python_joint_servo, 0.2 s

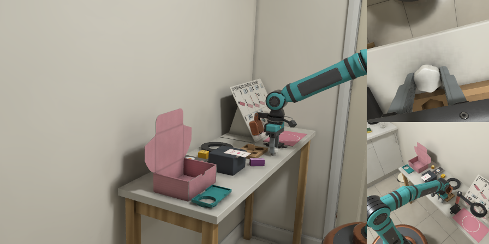R joints -27 -5 124 0 61 5, 498 228 27, -1 0 -100, -38 92 0, 38. Camera -632 1549 558, 79 -57 -24, -58 -81 2
arm.servo_j([-0.479, -0.095, 2.167, 0.004, 1.071, 0.085])
arm.gripper.move(0.038)

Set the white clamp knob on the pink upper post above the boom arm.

arm.servo_j([-0.480, -0.100, 2.166, 0.003, 1.070, 0.086])
arm.gripper.move(0.028)
